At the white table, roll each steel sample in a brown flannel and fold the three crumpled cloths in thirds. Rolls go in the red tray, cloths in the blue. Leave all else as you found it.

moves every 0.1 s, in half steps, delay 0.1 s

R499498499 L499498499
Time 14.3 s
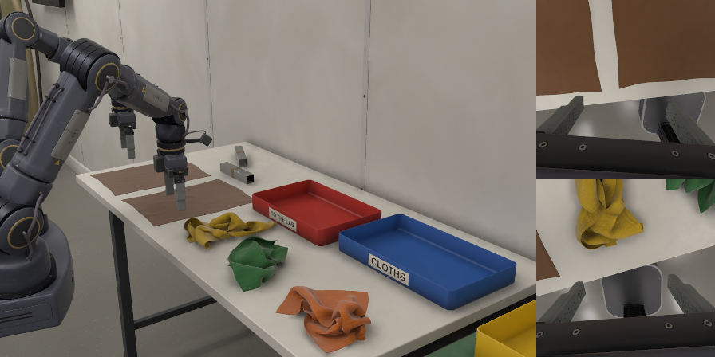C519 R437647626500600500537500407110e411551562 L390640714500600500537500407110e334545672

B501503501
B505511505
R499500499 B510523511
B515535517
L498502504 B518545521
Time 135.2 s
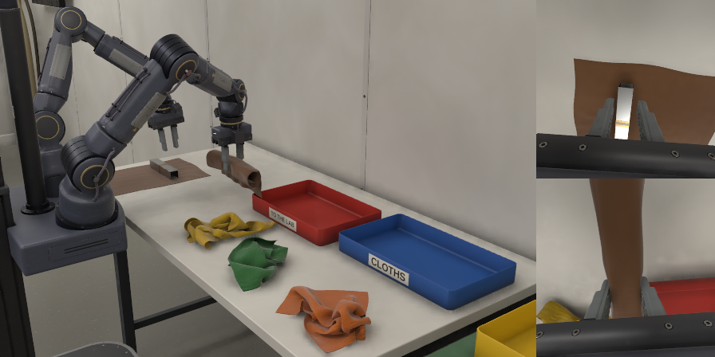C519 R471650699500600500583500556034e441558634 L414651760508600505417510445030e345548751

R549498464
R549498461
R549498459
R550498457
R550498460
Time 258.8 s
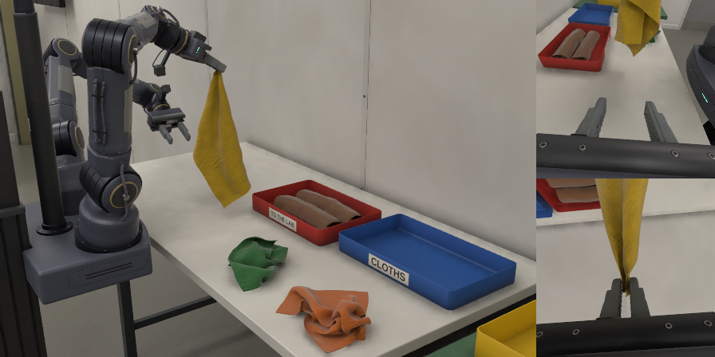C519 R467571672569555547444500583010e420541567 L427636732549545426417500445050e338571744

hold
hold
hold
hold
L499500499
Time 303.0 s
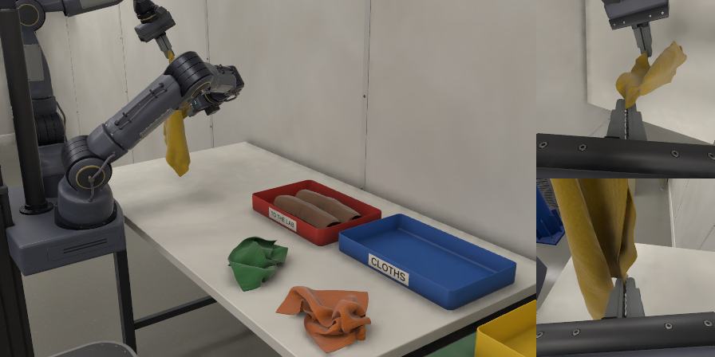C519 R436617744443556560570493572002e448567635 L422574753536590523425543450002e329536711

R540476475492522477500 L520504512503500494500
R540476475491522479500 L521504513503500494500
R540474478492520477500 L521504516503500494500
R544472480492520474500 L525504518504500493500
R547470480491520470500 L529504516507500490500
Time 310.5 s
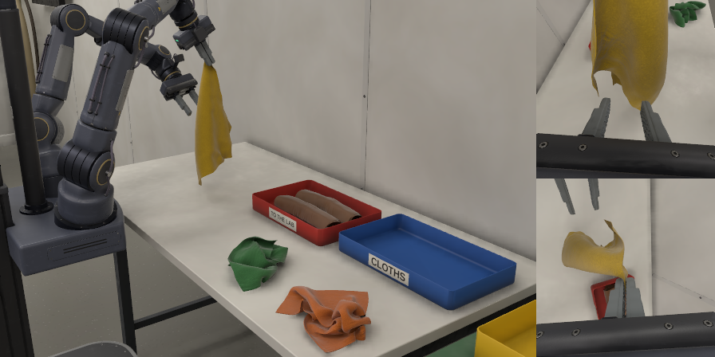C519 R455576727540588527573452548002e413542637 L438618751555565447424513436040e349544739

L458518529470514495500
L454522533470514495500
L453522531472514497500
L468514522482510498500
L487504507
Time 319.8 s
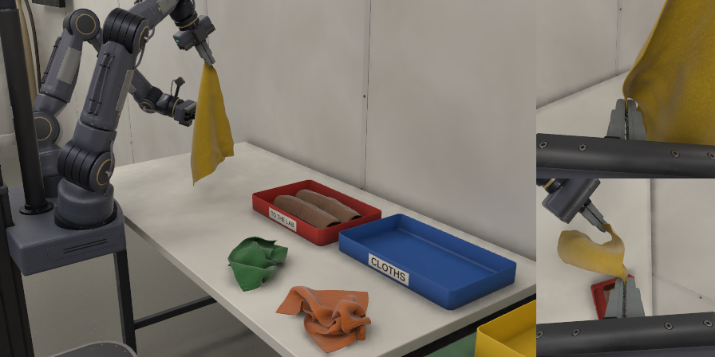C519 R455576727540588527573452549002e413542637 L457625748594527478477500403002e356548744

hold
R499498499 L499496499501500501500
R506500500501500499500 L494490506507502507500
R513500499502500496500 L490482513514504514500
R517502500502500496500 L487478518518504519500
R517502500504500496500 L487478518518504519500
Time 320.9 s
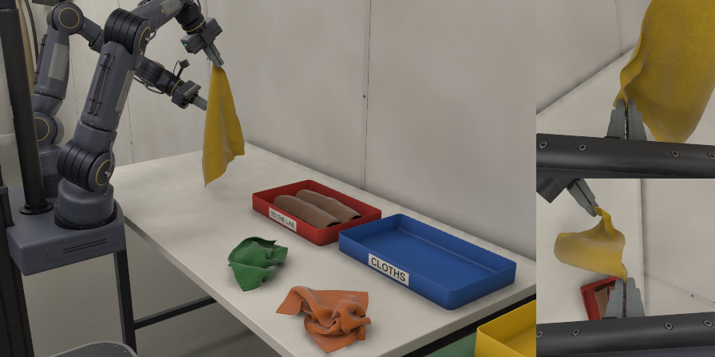C519 R462578728545585530570447547002e414542636 L453618755584552481470513405002e346542739

R523504501504500496500 L494476517518504519500
R523504501503500494500 L495474518522506515500
R523504501 L498472518528510512500e508494473
R525506501502500496500 L500470520531510509500e509496472
R528508501504500496500 L504472521531510506500e510496476
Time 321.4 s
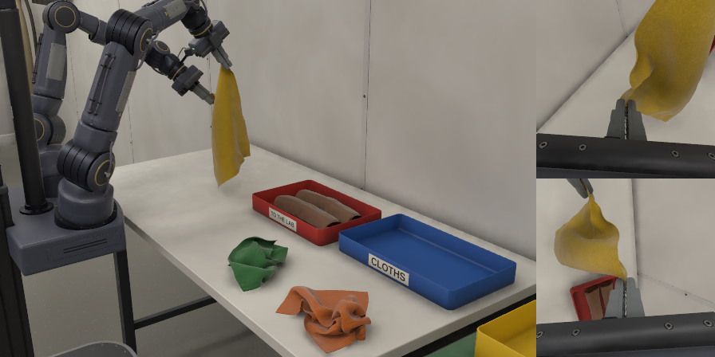C519 R468579729548582532568443545002e415543636 L452611760574566488463527411002e345540732

R530508499506500494500 L505470523531510506500
R530508499503500494500 L507470521530510508500
R530508499503500494500 L508470523531510509500
R528508501503500494500 L511468523532510508500
R527508502503500494500 L512470519531510506500
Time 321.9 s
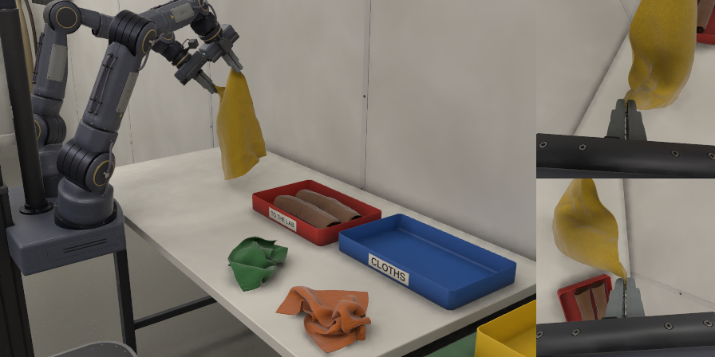C519 R476582729551579534566438544002e417543636 L454603766569573501452546425002e348540726

R527510502503500494500 L511472517531510506500
R528510503504500496500 L512472516528506506500
R527510505504498496500 L514472514527502505500
R525510506504498493500 L517472515527498505500
R525510506504500493500 L517474515527498505500
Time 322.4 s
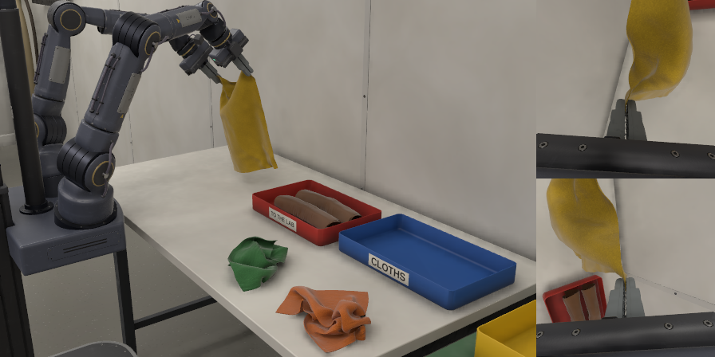C519 R484584730554576537563435542002e419545637 L457596771565575516445560443002e353540722

R525508506504500493500 L517476515525498503500
R525508506504500493500 L517476515525498503500
R524512508504500493500 L518476513527498505500
R521512508503500494500 L517476512524498505500
R513504505 L511484506516498502500
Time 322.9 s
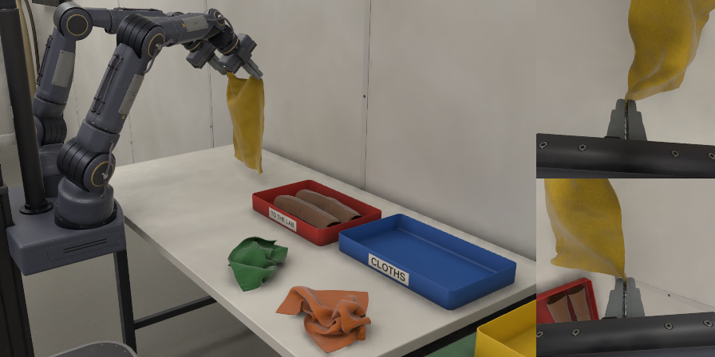C519 R491588732558571539559430540002e421546639 L462590775561571535442570457002e359542714

R504498502501500499500
hold
hold
hold
hold
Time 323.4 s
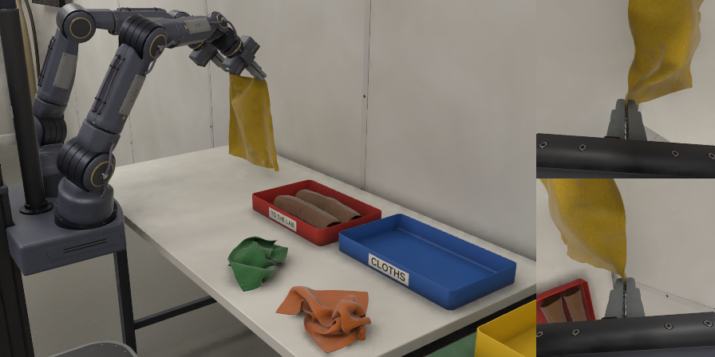C519 R493588733559570540558428539002e422546640 L464588776560569540442572461002e362543712

R496498498 L497500500
R494498500 L496500501
hold
hold
hold
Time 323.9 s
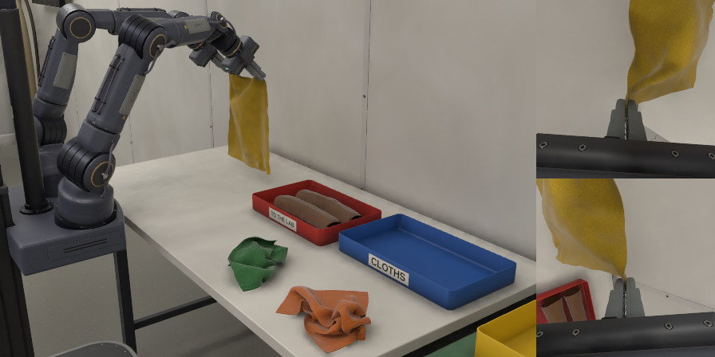C519 R493588733559570540558428539002e422546640 L464589776560569540442572461002e361543712

hold
hold
hold
hold
hold
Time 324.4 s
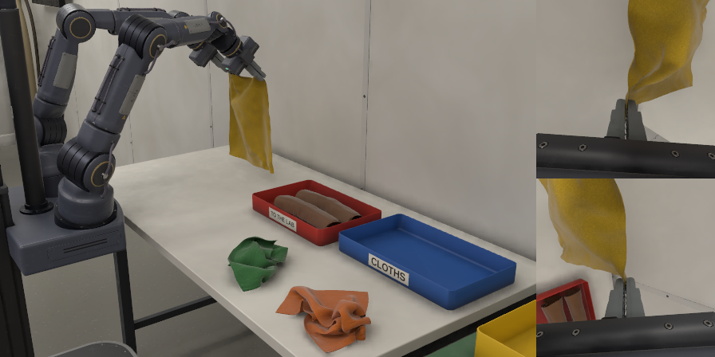C519 R493588733559570540558428539002e422546640 L464589776560569540442572461002e361543712

hold
R511500503 L507498510
R525502506 L515500519e527514510
R530506508 L516506523e529514513
R521506505 L512508519e521512513
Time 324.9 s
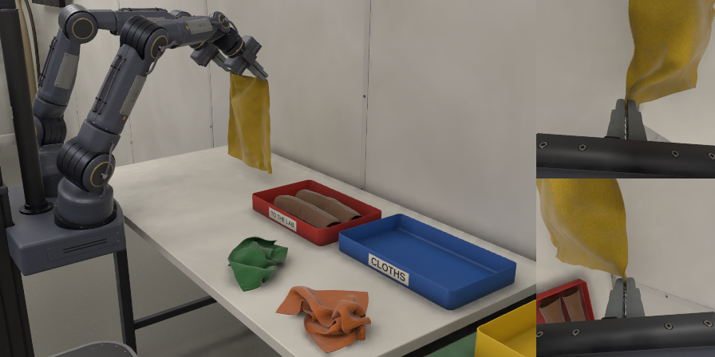C519 R495589734559570540558429539002e423547641 L466589778560570540442572461002e364544714

R511506503 L505506511e513506510
R506510500 L500510506e510504504
R497516497 L496516498
R490524493 L492524494
R485528490 L485528490
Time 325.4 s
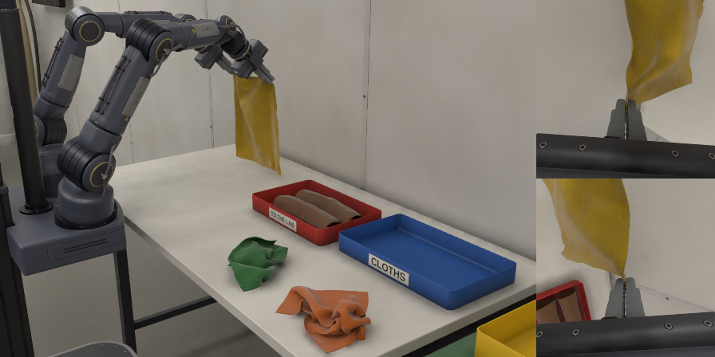C519 R499592735559570540558429539002e425549643 L467592781560570540442572461002e366546715

R479530487 L479532487
R475530485 L475530485499500501500
R473524484499500501500 L472524482
R471522481497500503500 L471520481498500504500
R467520477498500504500 L467520477
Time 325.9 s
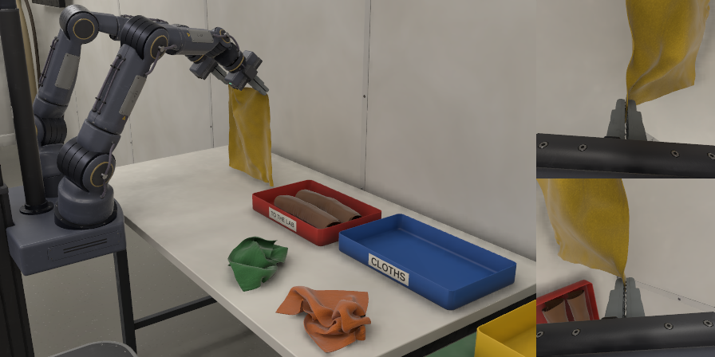C519 R494600731559570540558429539002e423547639 L463600778559570540442571461002e363544713

R465518475498500504500 L464520477498500504500
R462518475497500503500 L462520475
R461522477497500503500 L462522475497500503500
R461524477497500503500 L462522475497500503500
R462524475498500504500 L461524477497500506500
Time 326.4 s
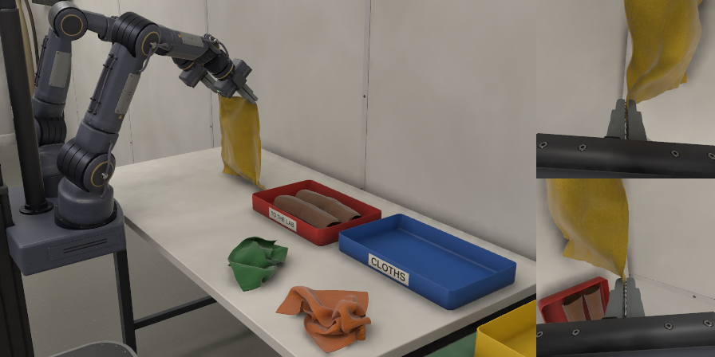C519 R485605725557573538560431541002e419544634 L454606772557572538440569460002e356541710

R461526474497500506500 L460526475497502506500e481494485
R460528472496500507500 L458528474497500506500e479494484
R457530472494500506500 L458530471497500506500e478494488
R458530474496500504500 L460530472496500507500e479496490
R458532474497500506500 L458532474496500507500
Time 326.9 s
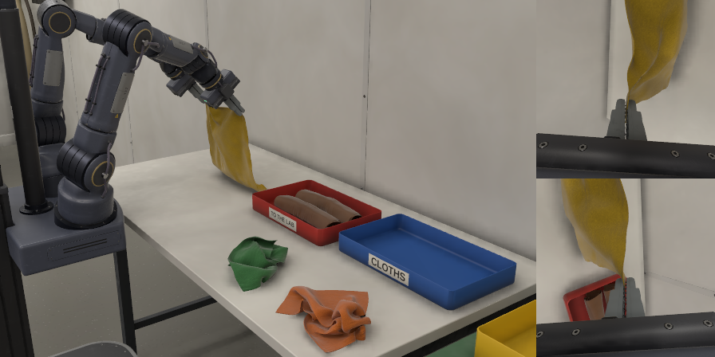C519 R475613719554576536563435543002e415542629 L444613765554576536437565458002e350539707

R458534474496500507500 L458534474497500506500
R458534474496500507500 L457534472497500506500
R458536474496500507500 L458534474496500507500
R458536474494500508500 L460538475494500508500
R458540474494500508500 L458540474493500510500
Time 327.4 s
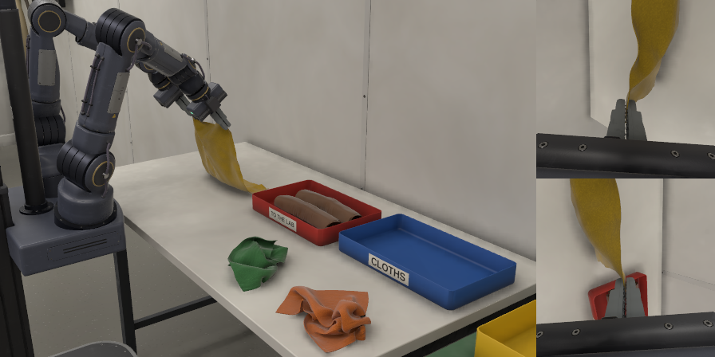C519 R465622712549580533567440545002e412541625 L433622759550580534433560456002e344538704

R461540474494500508500 L460540475494500508500
R461542474494500508500 L461540474494500508500
R461542474493500510500 L461542474494500508500
R462542475493500510500 L462542475493500510500
R464540477494500508500 L464540477494500508500
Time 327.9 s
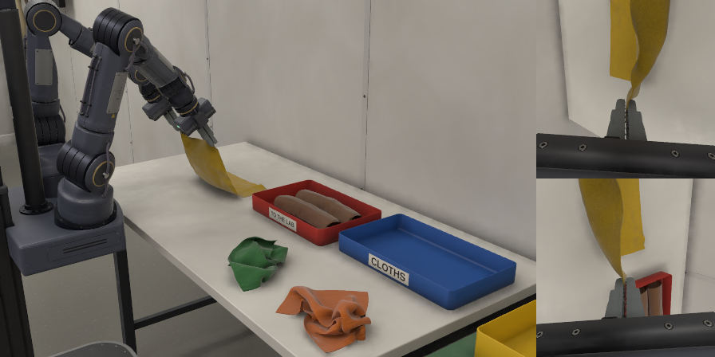C519 R455633705543586529571448548002e411541624 L423633752543585529429552453002e342538704

R465540478494500508500 L465540478494500508500e507502496
R467540479494500508500 L468538478494502508500
R468538481496500510500 L469538480494502511500
R469538482496500510500 L469538482494500511500
R471538481494500508500 L471538481494500508500
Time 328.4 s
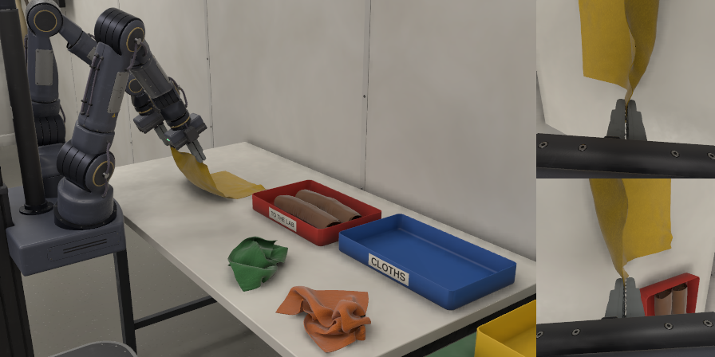C519 R446644700536590524575456550002e412541626 L415644746537590524425544451002e343538704

R472538482494500508500 L472536482494500508500
R472536482493500510500 L471538481494500508500
R474536481493500510500 L472536482494500508500
R472536482494500508500 L473536484494500508500
R473536484496500507500 L473534484494500508500
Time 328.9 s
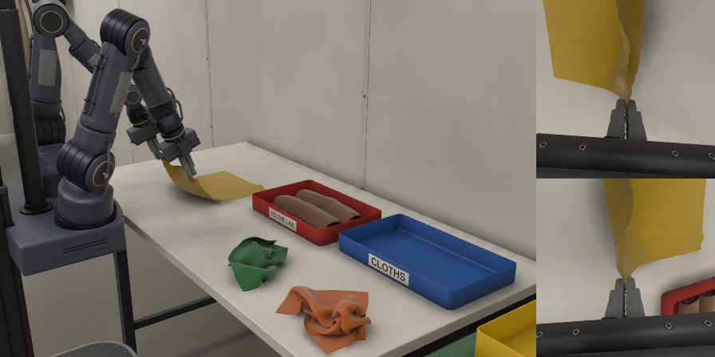C519 R439654695529594519578465552002e415542630 L408654742529594520422535448002e347539705

R476534484496500507500 L475534482494500508500
R476534484494500508500 L476534484496500507500
R475534482494500508500 L476534484496500507500
R478532485496500507500 L478530485494500506500
R485518493 L485518490496500504500
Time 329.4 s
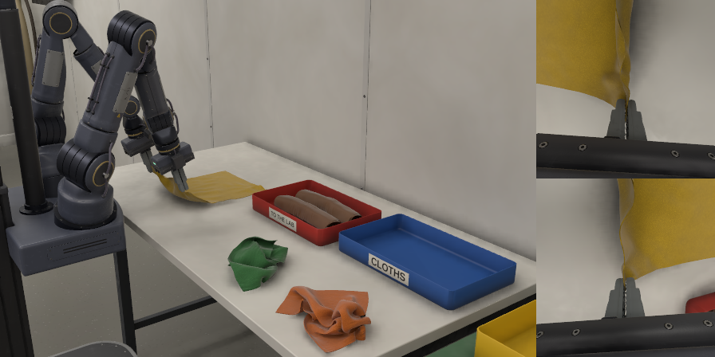C519 R433663691522596515580474553002e417544636 L402663738523596515420527447002e353540708

R492506497
hold
hold
R500498500
hold
